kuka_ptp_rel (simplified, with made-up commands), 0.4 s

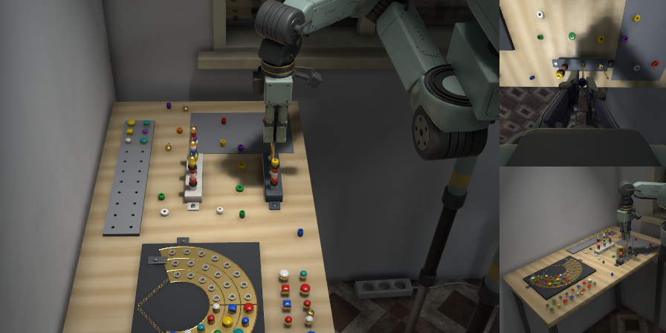R joints 83 106 -66 127 -62 99 -130, 551 -84 937, 0 1 -100, 0 -100 -1, 12. Torso joints 582. Camera 652 953 1731, -4 -76 -65, -100 3 2

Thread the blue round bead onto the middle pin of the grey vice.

PTP_REL {A1 0.11, A2 -0.68, A3 -0.93, A4 0.72, A5 -1.02, A6 -0.51, A7 0.12}
GRIP(0.0)
